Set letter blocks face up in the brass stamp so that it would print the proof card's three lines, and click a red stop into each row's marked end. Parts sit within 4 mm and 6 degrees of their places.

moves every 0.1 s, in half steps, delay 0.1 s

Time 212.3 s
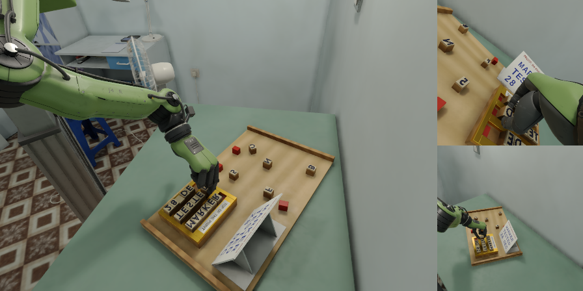C540 R481623351495598480578491438007t515531624i516562626m507544563r490542556e417535337

R498504497
R497504495
R496502493
hold
R501502497
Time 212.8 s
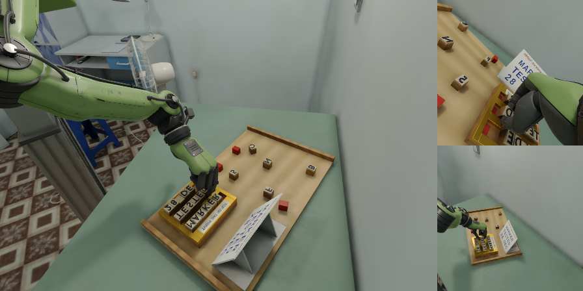C540 R480624349494598480578492438008t517530624i516562625m507545563r490543556e416535337

R502502499500500500500
R500500500
Rt501513497i502488496
R500502500t500504499i500496499
Rt500499500i500501500
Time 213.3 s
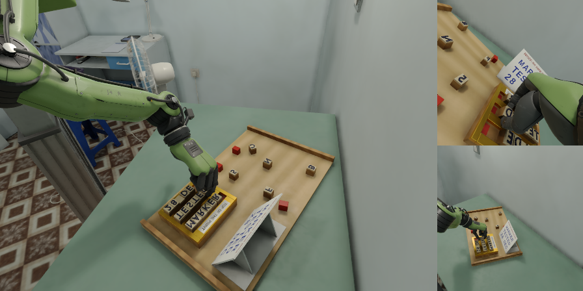C540 R480624349494598480578492438009t516529624i516561625m507545563r490543556e416535337

R501502502t500498500i500502500
Rt500497500i500503500
R500500500i500503500
Rt501497500
Rt501497500
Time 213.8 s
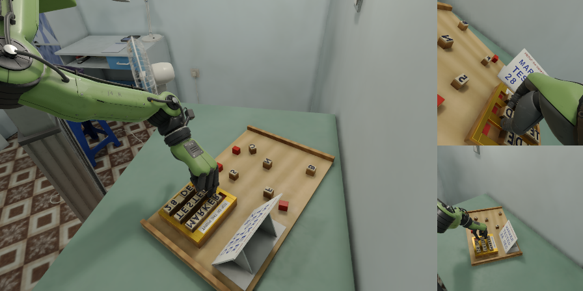C540 R480625349494598480578492438013t516527624i516565625m507545563r490543556e416535337

hold
hold
R500492500t500499500
R501484502499498498500t500496500i500506500m500499502r500499502
R508472507498488497500t499499500i499505500m500499505r500499505
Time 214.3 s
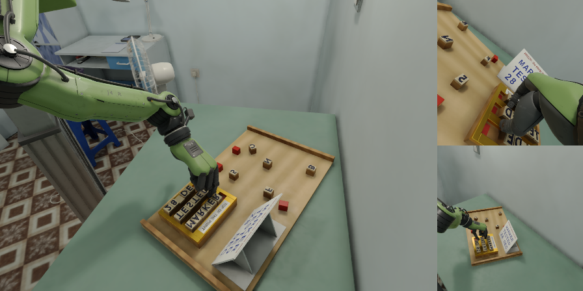C540 R480624349495598480578491438016t517524624i516566626m507545563r490543556e417534336

R520462514499476498500m499500506r500499505
R534462527500460500500t499501500i500501500m499500506r500499505
R545468539502448503500m499500506r500499505
R554474545503440505500r500499504
R558478548504434507500m500499503r500499503
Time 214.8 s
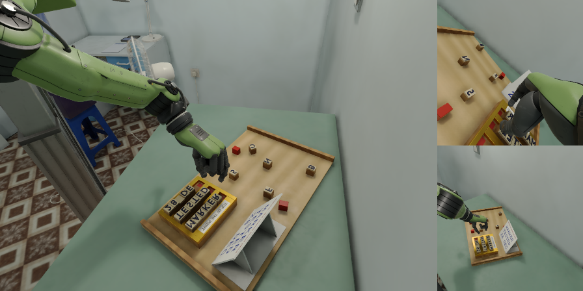C540 R489615356501598480594492468019t516523624i515571626m506544571r490541564e429518332

R558478549504432507500m500500502
R556480549504434507500
R553478548504434507500
R548476546504436507500
R542474545503440505500
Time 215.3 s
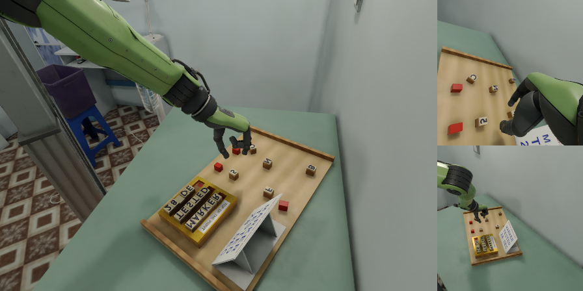C540 R504609370505599484596500530019t516523624i516571626m506543574r490540566e447503337

R536474542505442504500
R531470538505444504500
R526466533504446502500
R523462533504448502500
R521458532504448502500
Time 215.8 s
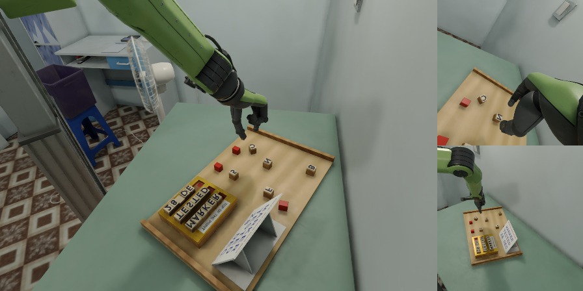C540 R513601380508599491567501574019t516523624i516571626m506543574r490540566e457494343

R519454533504444502500
R515448533504442502500
R512442532504440502500
R510436533504438502500
R508434530502440503500
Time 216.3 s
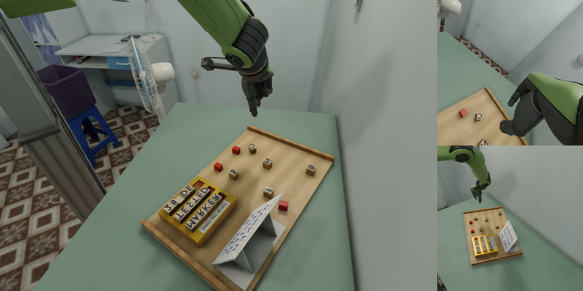C540 R517587390509600499518500598019t516523624i516571626m506543574r490540566e467484353

R504438528502446503500
R501448522502456503500
R500462516501468502500
R500480507501482502500
hold
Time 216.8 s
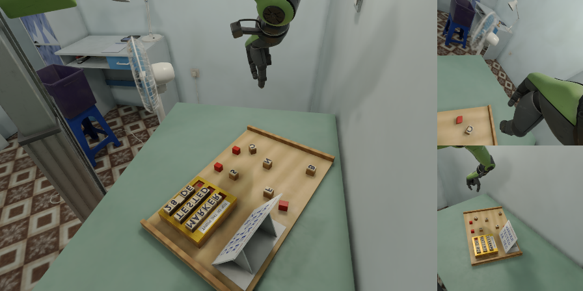C540 R518573396506600503477499597019t515523624i516571626m506543574r490540566e473477362

hold
hold
hold
R498506501
R500516500e499516498
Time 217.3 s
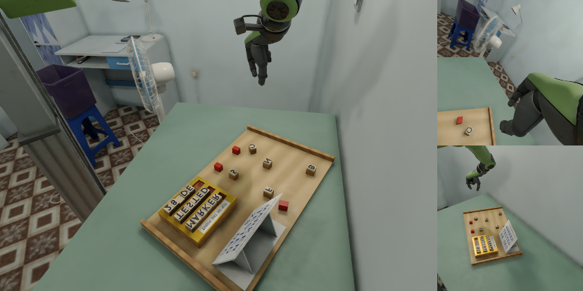C540 R518573396506600503476498597019t515523624i516571626m506543574r490540566e473477362

R500526500e499528498
R501536502e500536500
R501546502e500542500
R501554502e500546500
R501556502e499546498
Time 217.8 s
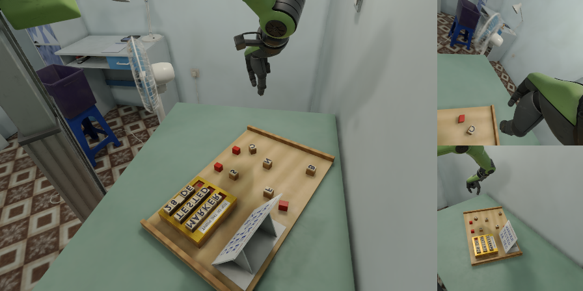C540 R518583396506600503476498597019t515523624i516571626m506543574r490540566e473488362

R503552501e499546498
R503546501e499544498
R503544501e499544498
R503546501e499544498
R503546501e499544498
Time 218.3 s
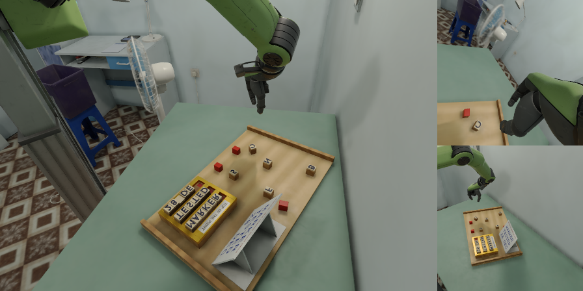C540 R518596396507600503476499597019t516523624i516571626m506543574r490540566e473500362

R503546501e499544498
R503546501e499544498
R501548502e499544498
R501548502e500544500
R503544501e500544500
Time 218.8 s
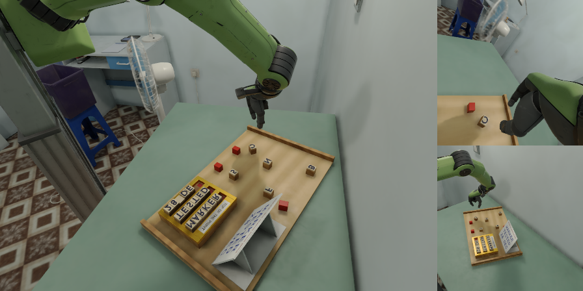C540 R518608396507600503476499597019t516523624i516571626m506543574r490540566e473513362

R503546501e500544500
R503546501e499544498
R501542502e499544498
R503532501e499540498
R501520502e500526500
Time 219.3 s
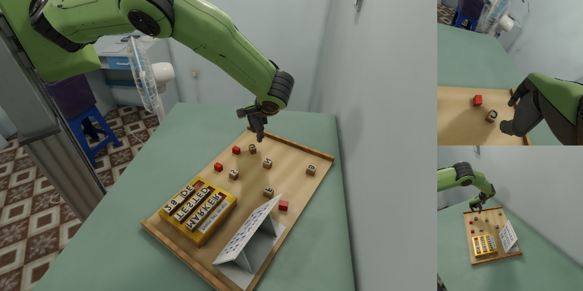C540 R518620396506600503476498597019t516523624i516571626m506543574r490540566e473525362

R501508502
hold
hold
hold
hold
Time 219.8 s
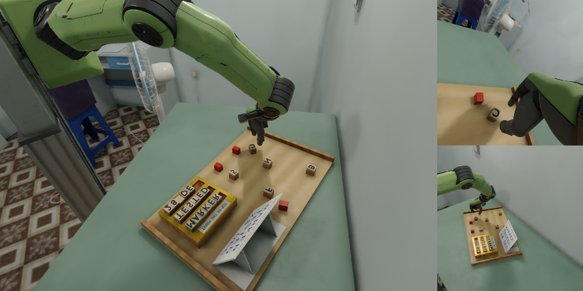C540 R518622396506600503476498597019t516523624i516571626m506543574r490540566e473526362

R490514499502496499500
R480526498499494498500
R482528497498498497500
R490524499497500495500
R496522500495500496500
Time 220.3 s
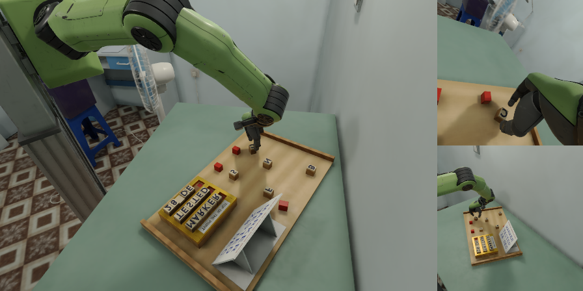C540 R515627395508600503474500596019t515523624i516571626m506543574r490540566e472528361

R498518501495500496500t499504500i499496500
R499512503496500498500t499509500i499495500
R499508503498500497500t500504500i500495500
R500504500t500504500i500494500
Rt500503500i500494500
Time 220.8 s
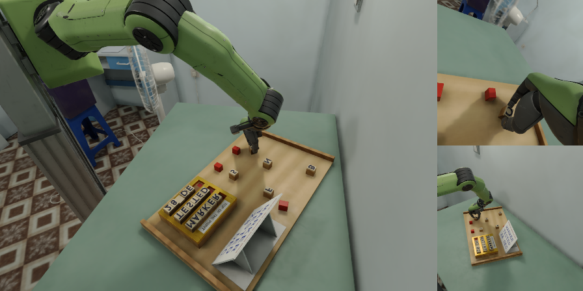C540 R515631395512599500474503596010t515529624i515566626m506543574r490540566e473528362

Rt500504499i500495498
Rt501510497i502490496m500500497r500501498
Rt502516495i503484494r500500497
Rt502517495
Rm500500497r500500497
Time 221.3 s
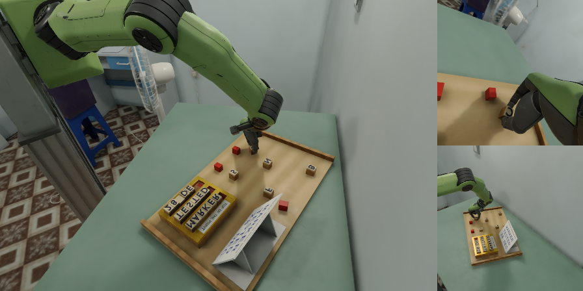C540 R515630395512599500474503596007t515531624i516562625m506544571r490540563e473528362

R500494500m500500497r500500497
R501482502m500500497e501482502
R499468503m500500497r500500497e501468502
R498456501e500460500
R497448499m500500497r500501497e500454500
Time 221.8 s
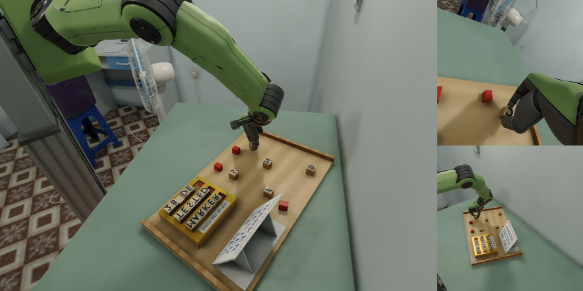C540 R515624395512599500474503596007t515531624i516563625m506544567r490540559e473522362

R497444499e500454500
R497446499m500500497r500501498e500454500
R497452499e500456500
R497452499e500456500
R496454500m500501499r500502499e501456502
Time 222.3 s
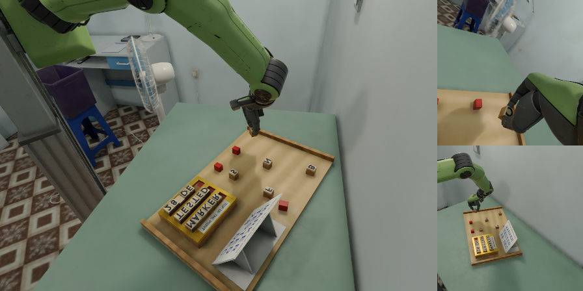C540 R516610395511599501473502596007t515531624i516563625m506544564r490542556e473509362

R496454500e500456500
R496454500e500456500
R497454499e500456500
R497454499e500456500
R497452499e500456500
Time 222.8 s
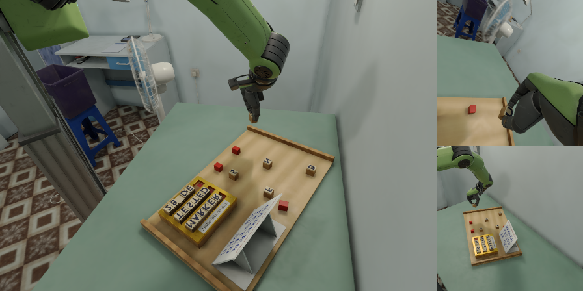C540 R515598395511599500473502596008t515531624i516563625m506545563r490544556e473497362

R497456499e500456500
R497466499e500460500
R497480499e500474500
hold
hold
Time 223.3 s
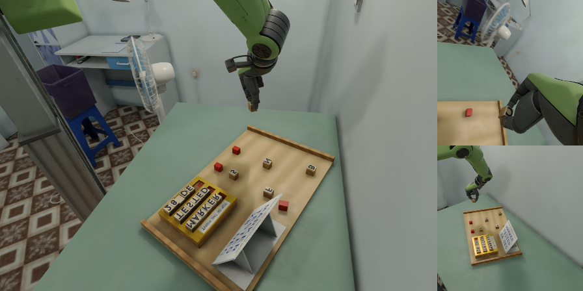C540 R515591395512599500474504596008t515531624i516563625m506545563r490544556e473488362

R500508500500510500500
R497518499497522499500
R495528499496534498500
R493536495498542497500
R489542493498552497500
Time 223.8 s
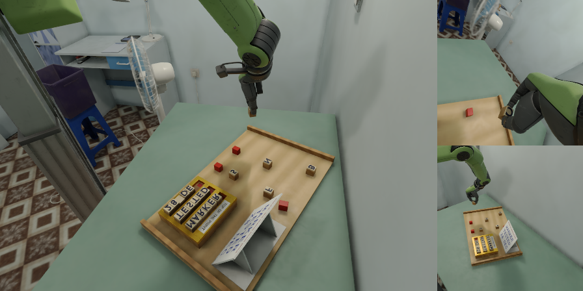C540 R514597394512599495497505600008t515531624i516563625m506545563r490544556e470491357

R486544492498556497500
R485540490495556496500
R483534491495554496500
R482530489497550495500
R480526486497548495500
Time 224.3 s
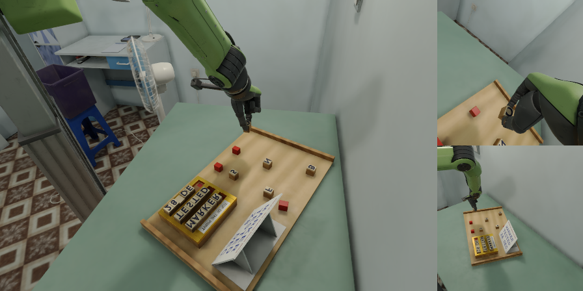C540 R510607391511598486547507588008t515531624i516563625m506545563r490544556e463498349

R477520483497548495500
R475516480497548495500
R472514479497550495500
R468512477494550494500
R465508472496552493500
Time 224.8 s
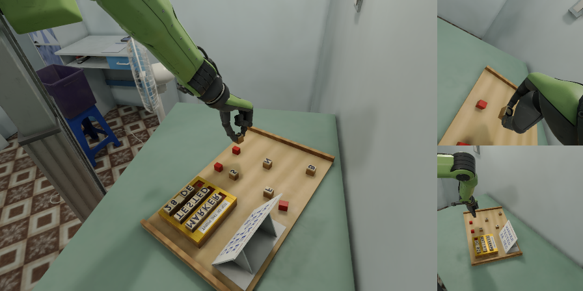C540 R502612385507597479582506557008t515531624i516563625m506545563r490544556e457504343

R463506468498554492500t503516495i502486496
R455502461497558490500
R449500456497562490500
R446498450498564489500e475518484
R444498447500564488500e472518484
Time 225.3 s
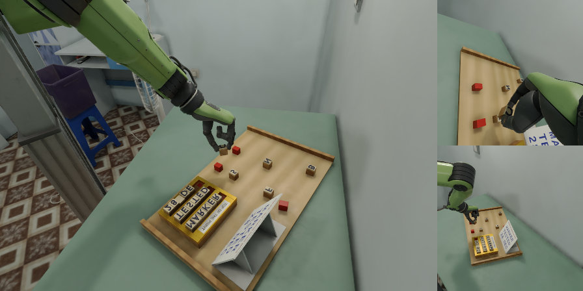C540 R490613374503597475600498505007t516532624i516564625m506545563r490544556e449510338

R442500443504564486500e464520482
R443504441505562485500e450528478
R448514447508556486500e438536476
R458522455512550489500e437538479
R471522466512540489500e445534485
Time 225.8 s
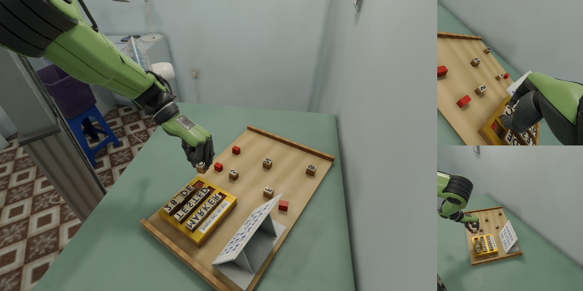C540 R476615360502598481586489451007t516532624i516564625m506545563r490544556e436518332

R479518475509530492500e460526491
R490510487504516495500e479514496
Re493506500
hold
R498500501
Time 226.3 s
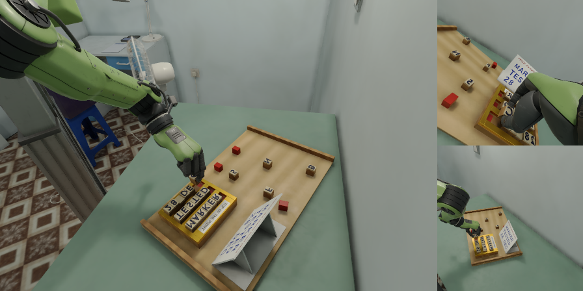C540 R474618356504599485578488439007t516532624i516564625m506545563r490544556e431521331

R498502501
R501510502501498502500
R503518501500498504500
R502520499500500504500
R500516500
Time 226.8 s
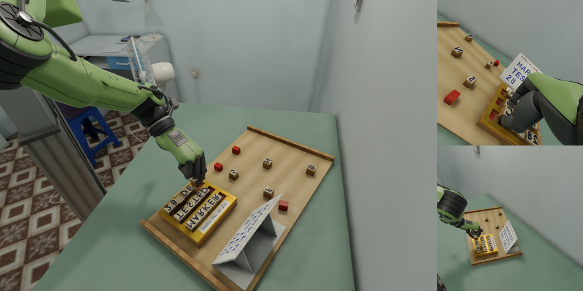C540 R474621356501599486579490439007t516532624i516564625m506545563r490544556e425527331

R500512500501500502500t501515495i502484495
R501508502
R499504503501500502500
R496502505
R496502505
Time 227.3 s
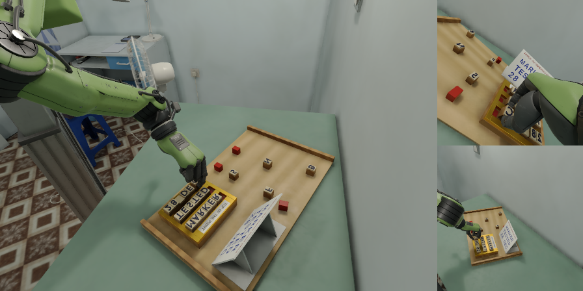C540 R474623357500599486579492439007t516532624i516563625m506545563r490544556e422530331

R495502503
R497504499
R497504495500500500500
R496504493
R497502495
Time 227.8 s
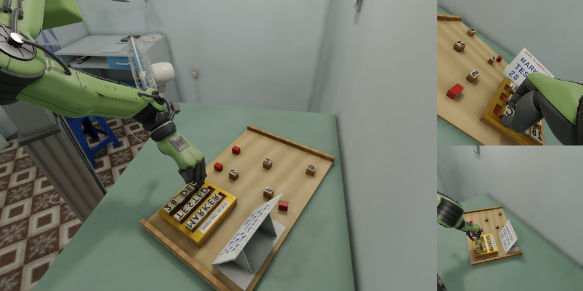C540 R473624356499599486579492439007t516532624i516564625m506545563r490544556e422530331

R498502497500500500500
hold
hold
hold
R500502500t500507498i501492498
R502502499t499500500i500499500
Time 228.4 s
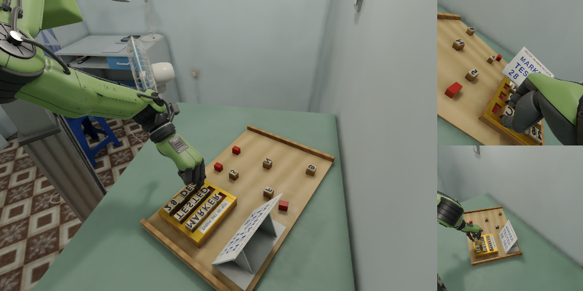C540 R473625356499599486579492439007t516532624i516564625m506545563r490544556e422530331

R502502499t500499500i500502500
Rt500498500i500503500
Rt500498500i500503500
hold
Ri500502500
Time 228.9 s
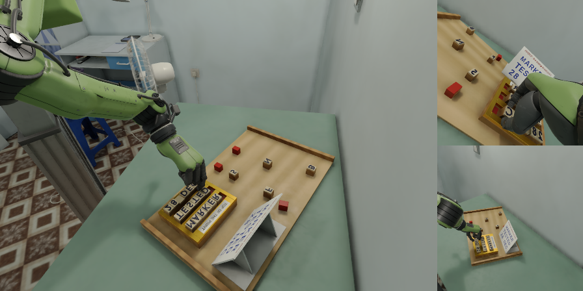C540 R473625355499599486579492439012t515529624i516566625m506545563r490544556e421530331

Ri500502500
Ri500502500
hold
Ri500502500
hold
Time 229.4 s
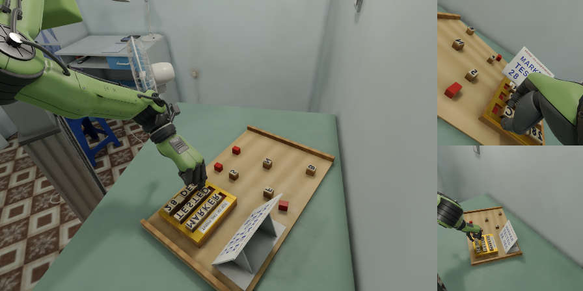C540 R473625355499599486579492439013t515528624i516567625m506545563r490544556e421530331

hold
R500494500i500503501
R501484502497498499500t500497500i499505501m500500502r500499502
R511470503494496497500t500496500m500499506r500499505
R525460504488494495500r500499505
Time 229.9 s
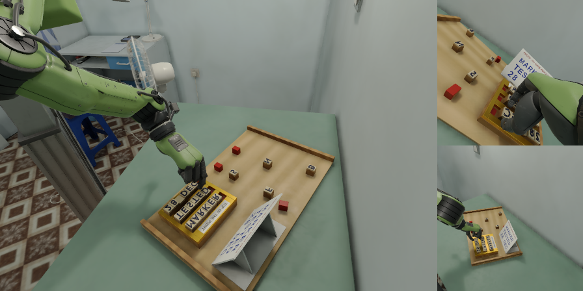C540 R474621356501599484579490440016t515526624i515571626m506544565r490543557e425527331

R551460501483490494500i500499499m500500506r500499505
R579466496480488493500t500499500m500500502r500499505
R601482483482488497500m500500502r500499504
R615498471484488500500m500500502r500499504
R617508463486488504500r500499502
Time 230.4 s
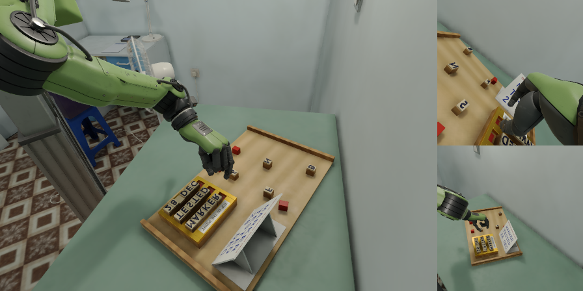C540 R496615352507595469585478451018t515524624i515570625m506544570r490541565e430532334

R611514461486488508500m500500502
R598516466486490512500m500500502
R583514473486494515500m500500502
R568510477485494518500m500500502
R555508482487494521500
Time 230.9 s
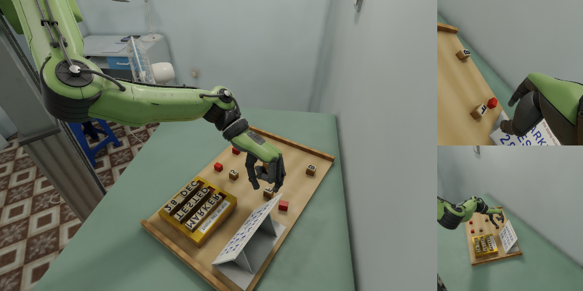C540 R521619344498590456590483461018t515524624i515570625m506543573r490540566e436552348

R541510488490494522500
R532512491493494520500
R521512492494494517500
R514510496496496514500
hold
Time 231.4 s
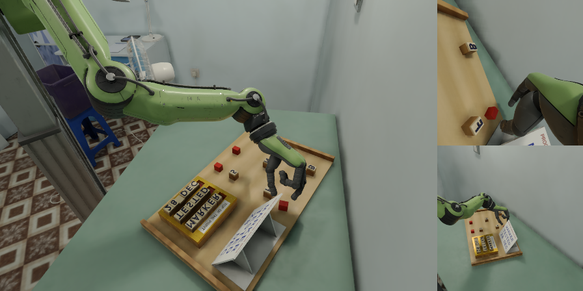C540 R529623342484585450594497466018t515524624i515570625m506543574r490540566e444558360

hold
R497500499500500500500
hold
R500502500
R500512500500496500500
